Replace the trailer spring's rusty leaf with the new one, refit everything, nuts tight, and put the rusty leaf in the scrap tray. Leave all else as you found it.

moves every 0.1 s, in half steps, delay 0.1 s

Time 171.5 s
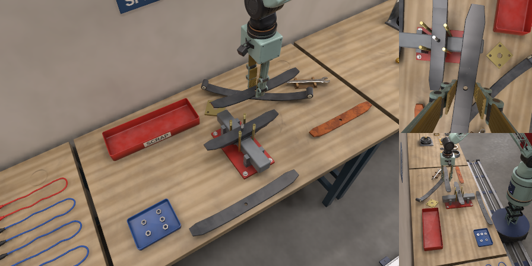C553 R533689440500600502457498590044e584533359

R448482392496494499500
R450490394496494499500
R455498403
R462504420496496501500
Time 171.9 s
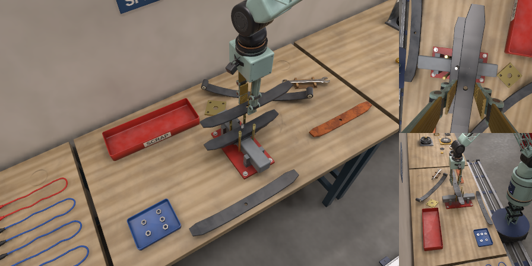C553 R523688417500600502454498589044e579526346

R478516453
R492524483
R496518497
R500502502498500500500
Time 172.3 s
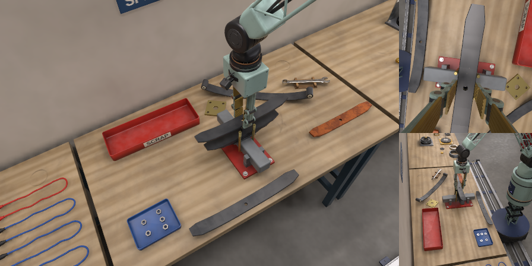C553 R520693411500600500453500588044e576527345

hold
hold
R498502498
R498510498
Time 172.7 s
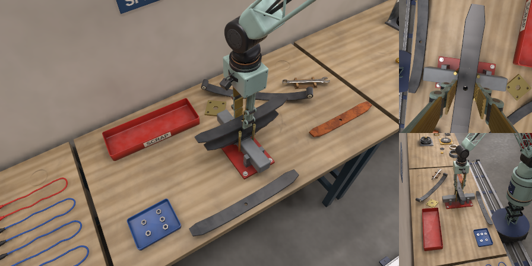C553 R520693411500600500453500588044e576528345

R500514500
R500514500
R500516500
R500520500
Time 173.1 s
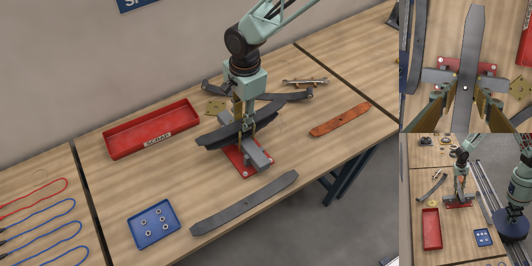C553 R520698411500600500453500588044e574530347

R500524500
R500526500
R500524500
R500518500
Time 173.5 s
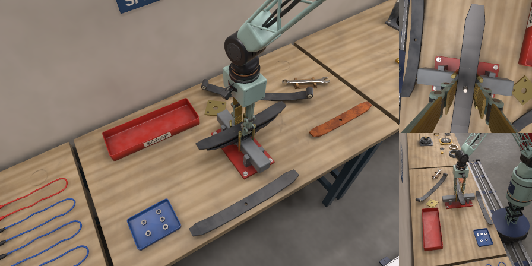C553 R520704411500600500453500588044e572532349

R500502500
R500496500
hold
hold
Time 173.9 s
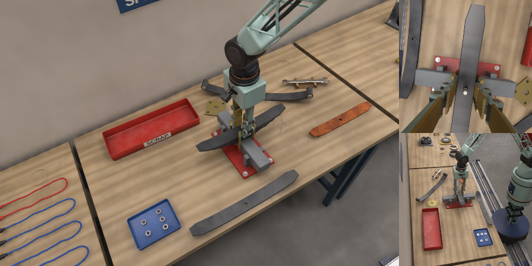C553 R520706411500600500453500588044e571533351

hold
R500502500500500500513
hold
hold
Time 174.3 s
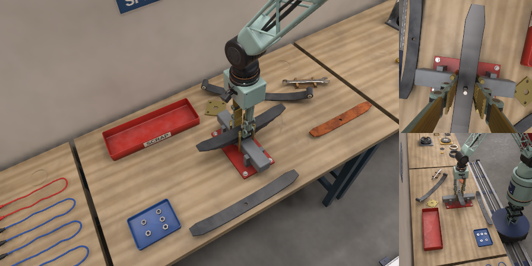C553 R520706411500600500453500588047e571533351

hold
hold
hold
R500472500
R500440498
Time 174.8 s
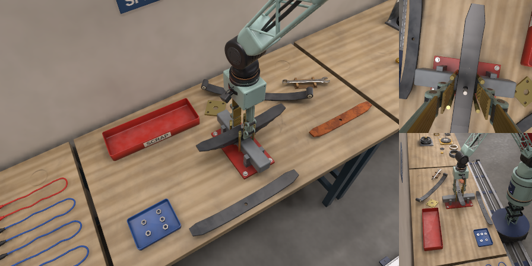C553 R520706411500600500453500588057e572533350

R499416492
R499418480500500500504
R499446445
R498474409
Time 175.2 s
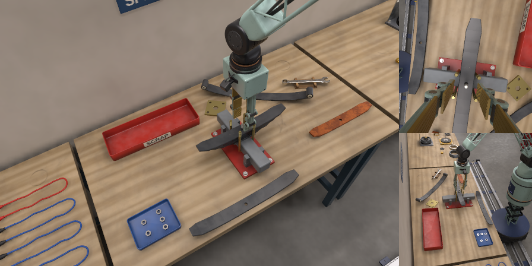C553 R519689408499600501453499588060e578524340

R496500384498500498500
R497516372
R499544377
R499574389
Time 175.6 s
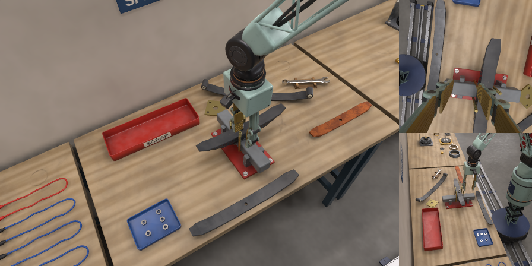C553 R519690383500600502453498588061e577518327

R497596405
R498604411
R499604415
R501598419
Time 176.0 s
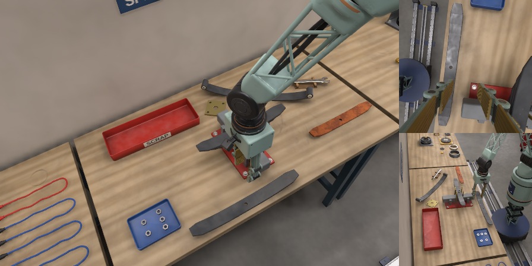C553 R518710363501600502453499588061e563525326

R500578437
R500554458
R501528478
hold
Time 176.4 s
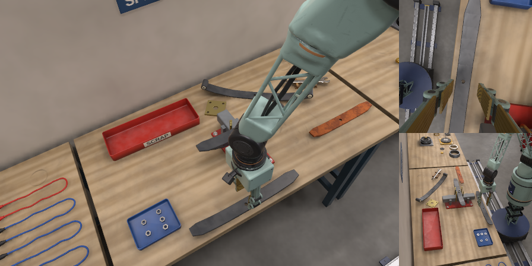C553 R518725351501600501453499588061e554531326

hold
hold
R500524498
R502544498
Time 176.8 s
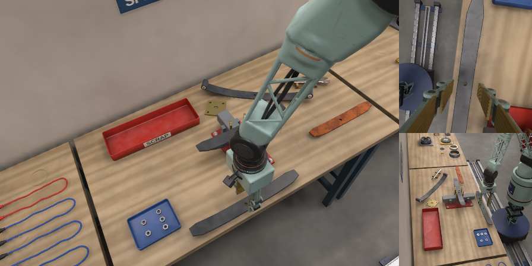C553 R518726350500600500453500588061e553532327

R500548500
R500532500
R500518500
R500512500500500500460
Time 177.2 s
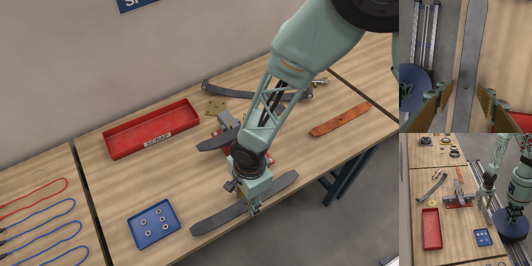C553 R518734350500600500453500588061e547538331

R500504500500500500460
R500502500500500500460
R500502500
R500502500500500500460
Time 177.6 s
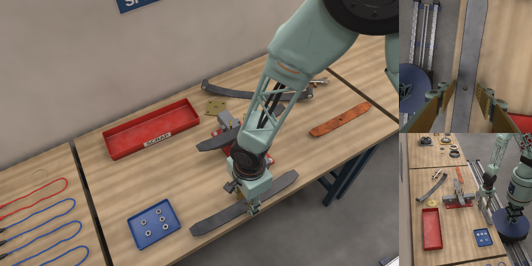C553 R518735350500600500453500588044e547538331

R500502500500500500490
R500502500500500500490
R500502500500500500490
hold
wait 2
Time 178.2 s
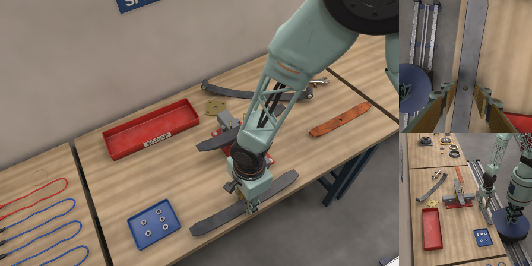C553 R518735350500600500453500588044e547538331

hold
R500494500
R500482500
R500464500
R500446500
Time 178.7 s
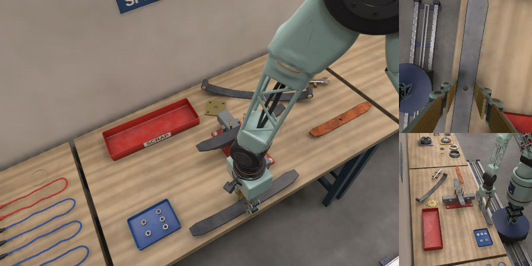C553 R518734350501600500453500588044e549536330

R498430500
R500428502
R499430506
R500436514
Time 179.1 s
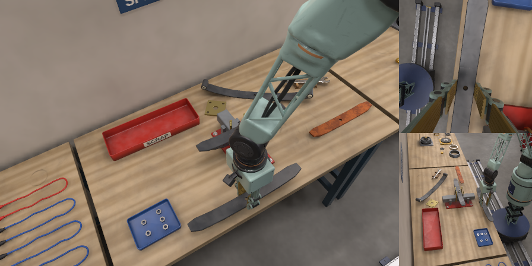C553 R518720351501600500453500588044e559527324

R502428533
R501418555
R500416577
R502420591
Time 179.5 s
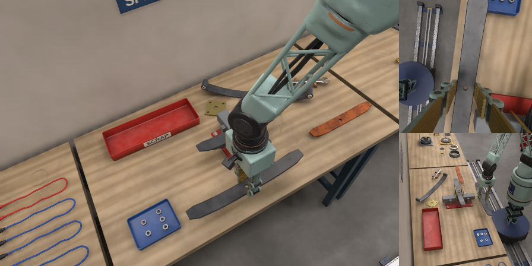C553 R518705359501600499453501588044e570520323

R503426599
R502430603
R501444609
R503460613
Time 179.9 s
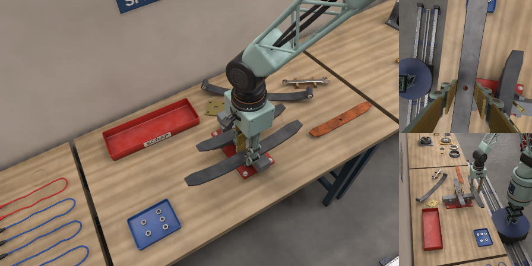C553 R519691380501600498453502588044e577519329

R502478615
R503492611
R501502593
R501508567
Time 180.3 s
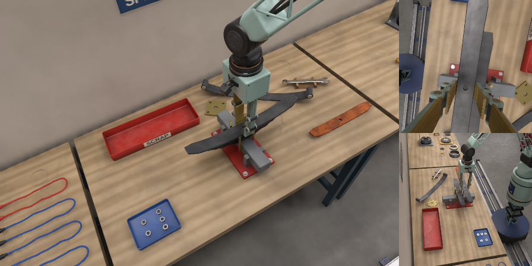C553 R520688404501600497453503588044e577525342

R501516536506500501500
R500522514
R500514502
hold
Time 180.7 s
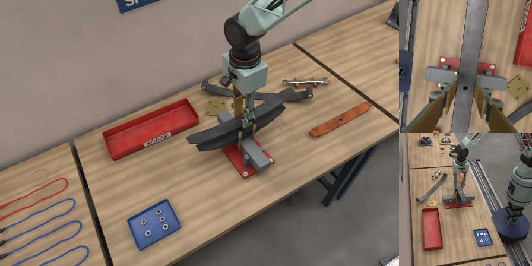C553 R520692411500600500453501588044e576528345

hold
hold
R500504498
R500512498
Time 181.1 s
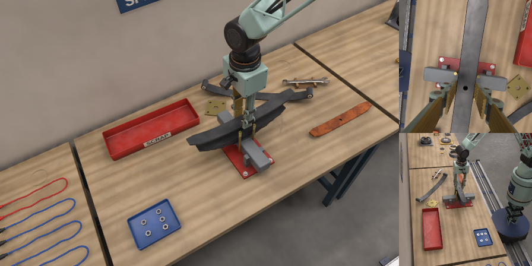C553 R520693411500600500453500588044e576528346

R500516500
R500516500
R500520500
R500526500
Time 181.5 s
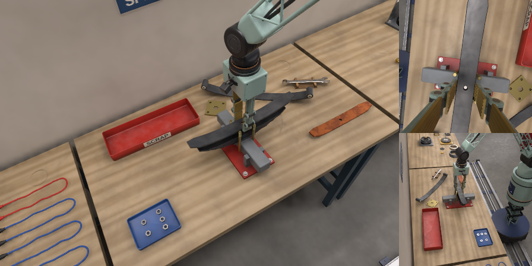C553 R520698411500600500453500588044e574530348

R500524500
R500518498
hold
R500496500
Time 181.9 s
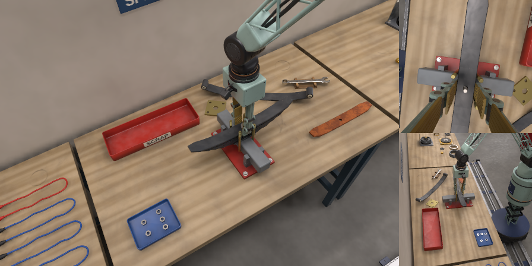C553 R520704411501600500453501588044e572533350

hold
hold
R500502500500500502513
hold
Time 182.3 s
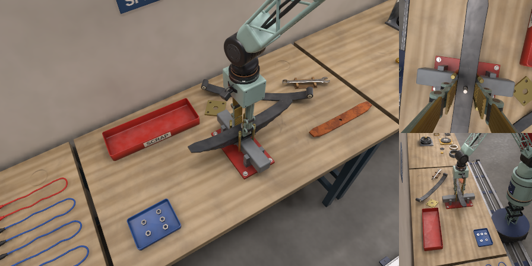C553 R520704411501600500453500588044e572533350

hold
hold
R502500498500500500500
hold
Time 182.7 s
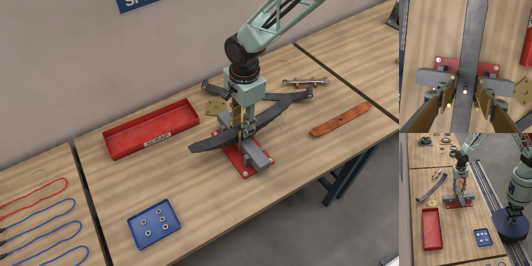C553 R520704411500600500453500588057e572533350

hold
hold
R500474500
R500446502
